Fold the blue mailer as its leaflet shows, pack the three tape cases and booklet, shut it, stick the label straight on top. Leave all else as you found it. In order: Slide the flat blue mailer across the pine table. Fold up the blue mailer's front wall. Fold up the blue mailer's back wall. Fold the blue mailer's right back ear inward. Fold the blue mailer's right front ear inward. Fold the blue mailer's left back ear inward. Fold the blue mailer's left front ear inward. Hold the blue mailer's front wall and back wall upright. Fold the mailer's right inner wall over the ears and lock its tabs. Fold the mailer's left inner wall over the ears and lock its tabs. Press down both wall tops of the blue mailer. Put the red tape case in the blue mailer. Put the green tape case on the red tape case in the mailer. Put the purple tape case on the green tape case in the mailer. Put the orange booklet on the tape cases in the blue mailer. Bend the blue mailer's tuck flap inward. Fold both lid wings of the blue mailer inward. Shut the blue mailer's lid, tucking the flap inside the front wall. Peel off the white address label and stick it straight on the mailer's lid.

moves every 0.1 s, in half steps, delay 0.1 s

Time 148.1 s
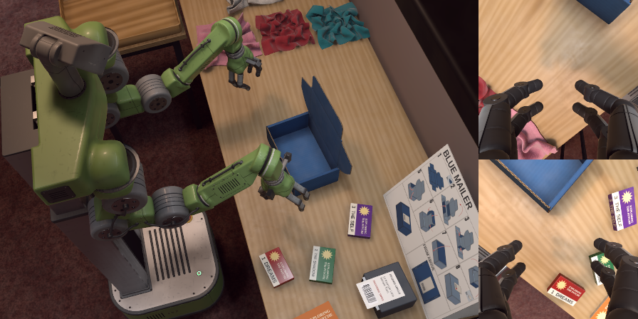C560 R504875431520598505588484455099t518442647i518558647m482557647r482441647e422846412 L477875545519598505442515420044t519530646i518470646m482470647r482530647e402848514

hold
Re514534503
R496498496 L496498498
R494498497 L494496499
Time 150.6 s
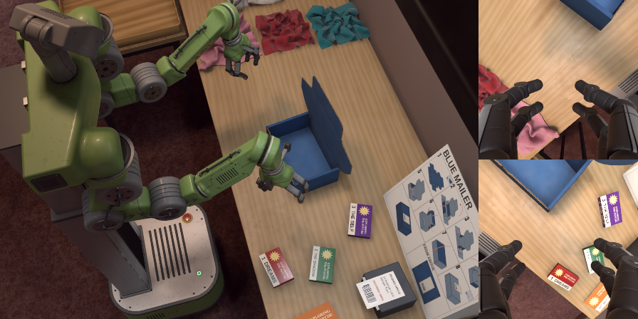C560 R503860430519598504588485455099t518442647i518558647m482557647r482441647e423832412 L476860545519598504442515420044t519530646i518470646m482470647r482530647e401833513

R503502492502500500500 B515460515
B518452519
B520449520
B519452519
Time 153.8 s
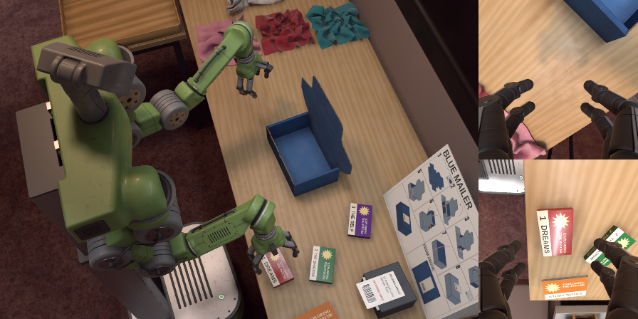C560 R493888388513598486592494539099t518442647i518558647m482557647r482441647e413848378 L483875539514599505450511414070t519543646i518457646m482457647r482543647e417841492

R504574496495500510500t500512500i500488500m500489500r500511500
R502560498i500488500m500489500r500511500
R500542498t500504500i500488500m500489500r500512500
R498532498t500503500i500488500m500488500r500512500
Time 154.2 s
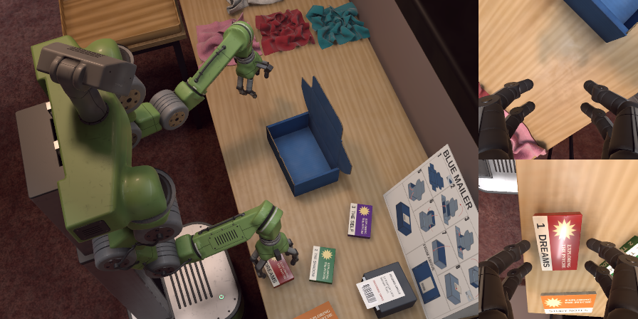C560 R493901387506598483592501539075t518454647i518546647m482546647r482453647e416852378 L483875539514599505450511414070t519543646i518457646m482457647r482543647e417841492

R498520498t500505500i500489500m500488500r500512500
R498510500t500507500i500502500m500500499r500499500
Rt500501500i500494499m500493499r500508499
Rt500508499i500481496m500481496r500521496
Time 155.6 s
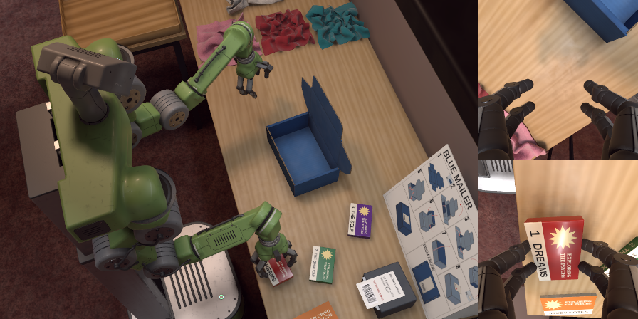C560 R493899387508598484592499539063t518458646i518537646m482537646r482459646e415852378 L483875539514599505450511414070t519543646i518457646m482457647r482543647e417841492

R498420498502500496500
R498420498
R500438500500500498500
R500470500
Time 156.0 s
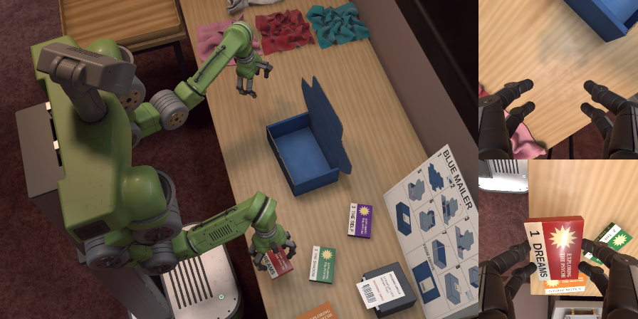C560 R493881387511598485592495540063t518458646i518537646m482537646r482459646e415844378 L483875539514599505450511414070t519543646i518457646m482457647r482543647e417841492

hold
hold
hold
hold
R531498535502502498500e541504508
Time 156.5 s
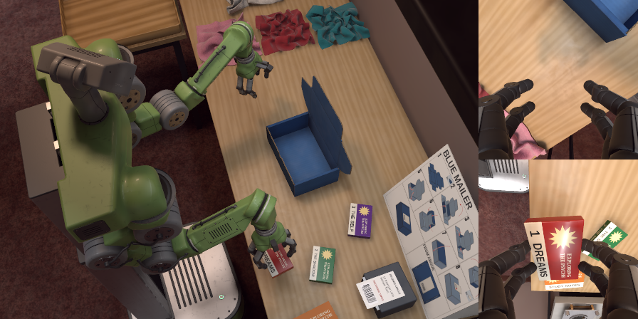C560 R493880387511598485592495539063t518458646i518537646m482537646r482459646e416843378 L483875539514599505450511414070t519543646i518457646m482457647r482543647e417841492

R565496572e580504521
R580494585502502496500
R582494587504504496500
R578494585504504496500
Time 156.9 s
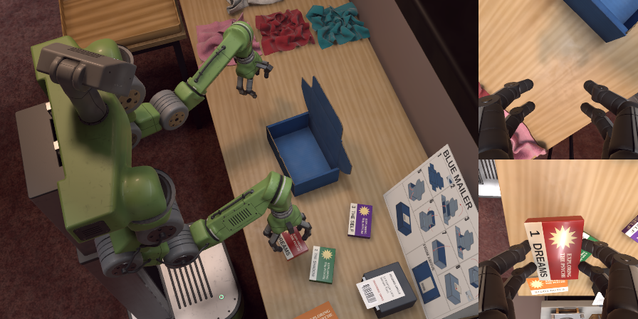C560 R509880404512598486593494537063t518458646i518537646m482537646r482459646e434843384 L483875539514599505450512414070t519543646i518457646m482457647r482543647e417841492

R576492588503502494500
R570494588503502494500
R562494591503502494500
R543494595
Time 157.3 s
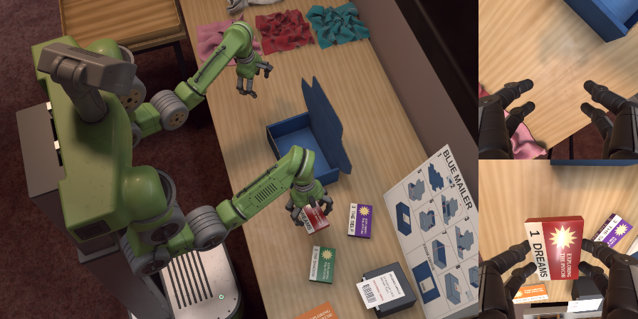C560 R523879421514598486593491535063t518458646i518537646m482537646r482459646e448840392 L483875539514599505450512414070t519543646i518457646m482457647r482543647e417841492

R523496600e541486555
R502498606502500498500e531488555
R484498612e521484558
R474498613e515478559
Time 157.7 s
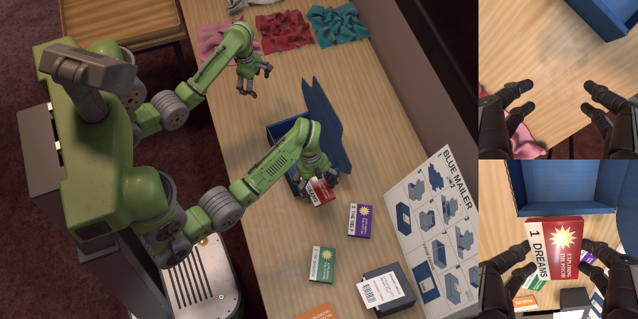C560 R527879447515598486593490535063t518458646i518537646m482537646r482459646e459835408 L483875539514599505450512414070t519543646i518457646m482457647r482543647e417841492

R470500613502502500500e514476563
R470500613e514474567
R472504609
R476522591500500502500
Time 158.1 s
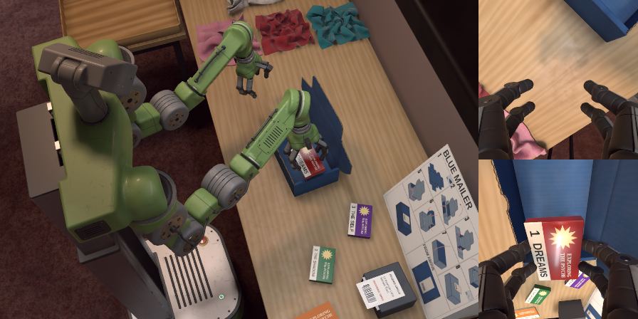C560 R522879468515598486594491534063t518458646i518537646m482537646r482459646e461831418 L483875539514599505450512414070t519543646i518457646m482457647r482543647e417841492

R480544570501500506500 L498498498
R488570543499500508500
R494588519499500510500
R498582504499498510500
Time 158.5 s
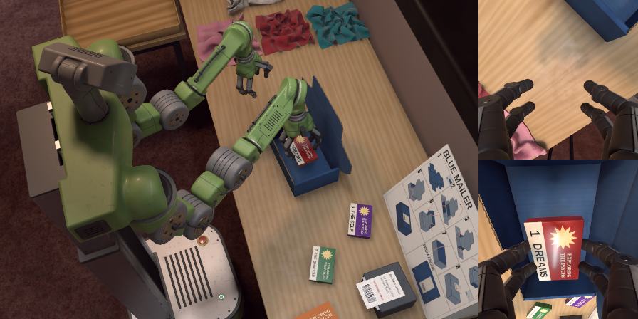C560 R518893482508598483594498533063t518458646i518537646m482537646r482459646e466828431 L483875539514599505450512414070t519543646i518457646m482457647r482543647e417841492

R500564498
R500546498
R500532496502500500500
R500514496
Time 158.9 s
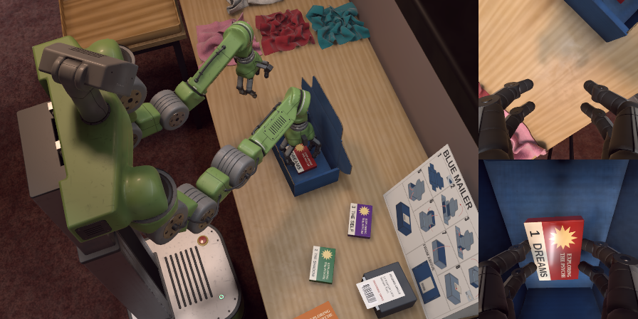C560 R519904482506598483594500534063t518458646i518537646m482537646r482459646e467830433 L483875539514599505450511414070t519543646i518457646m482457647r482543647e417841492

hold
Rt500518497m500469493r500534492
hold
Rt500514498i500477495m500477495r500526495
Rt500505499i500492499m500492499r500509499
Rt500499500i500501500m500501500r500499500
Rt500499500i500501500m500501500r500499500
Rt500498500i500502500m500501500r500499500
Rt500498500i500502500m500502500r500498500
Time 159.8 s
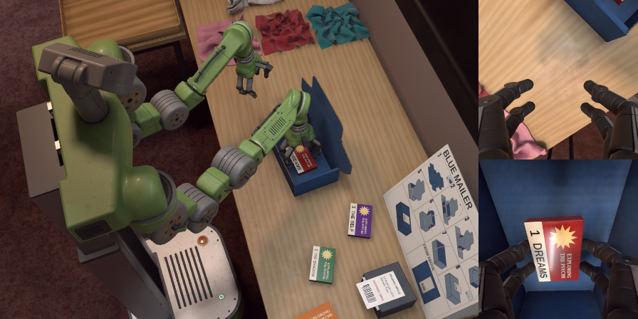C560 R519905482506598483594500534067t518456646i518539646m482540646r482457646e467830433 L483875539514599505450511414070t519543646i518457646m482457647r482543647e417841492

Rt500495500i500507500m500507500r500495500
Rt500490500i500514500m500515500r500489500
Rt500487500i500521500m500517500r500486500
Rt500491500i500520499m500512500r500490500
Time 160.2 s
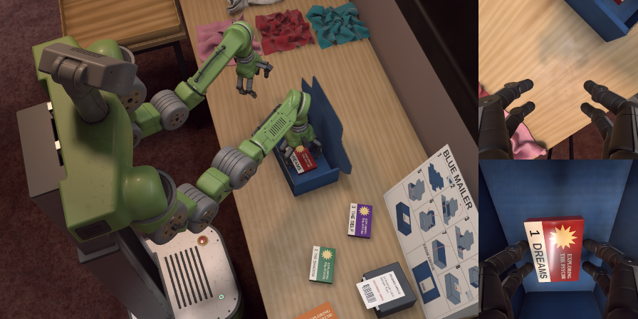C560 R519905482506598483594500534078t518450646i518545646m482546646r482452646e467831433 L483875539514599505450511414070t519543646i518457646m482457647r482543647e417841492

Rt500496500i500512499
Ri500501500
Ri500496500
hold
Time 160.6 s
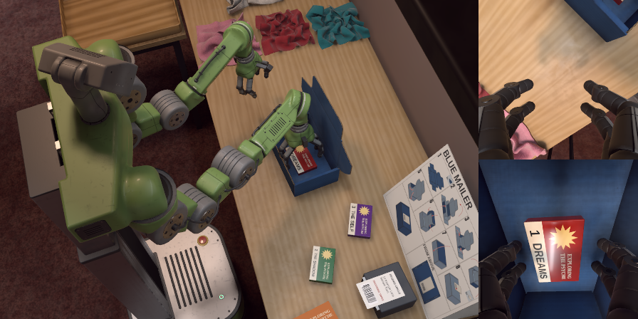C560 R519905482506598483594500534104t518442647i518562646m482558646r482442646e467831433 L483875539514599505450511414070t519543646i518457646m482457647r482543647e417841492

hold
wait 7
R498490498
R496450496502500496500
R495410494503500492500e480490484
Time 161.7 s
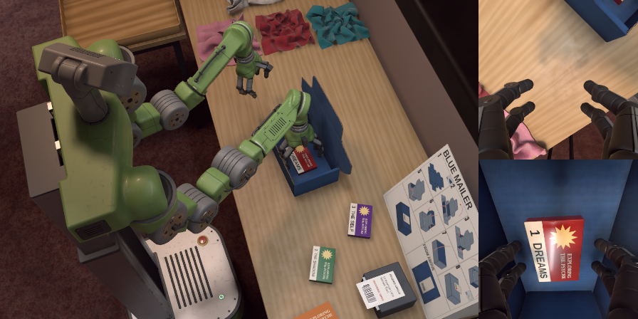C560 R518903482506598483594500534100t518442646i518558646m482558646r482442646e466830432 L483875539514599505450511414070t519543646i518457646m482457647r482543647e417841492

R497400484503500490500e480494478
R499410472503502492500
R508434451503504494500
R518454430502506498500
